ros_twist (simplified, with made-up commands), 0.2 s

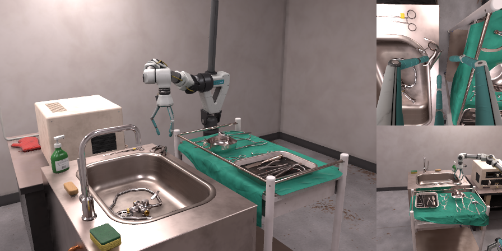R 557 -640 105, 0 0 -100, 45 89 0, 63, tips 0 -39 200, 33 19 200, -33 19 200. Base. Camera 2112 -1384 638, -84 47 -28, 50 87 -3

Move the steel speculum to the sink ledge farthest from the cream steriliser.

twist: {linear: {x: 0.029, y: -0.023, z: -0.109}, angular: {x: 0.00, y: 0.02, z: 0.07}}
gripper: {position: 0.064}
thumb: {thumb_x: 0.000, thumb_y: 0.000, thumb_z: 0.000}
index: {index_x: 0.000, index_y: 0.000, index_z: 0.000}
middle: {middle_x: 0.000, middle_y: 0.000, middle_z: 0.000}
cmd_vel: {linear: {x: 0.000, y: 0.000}, angular: {z: 0.00}}
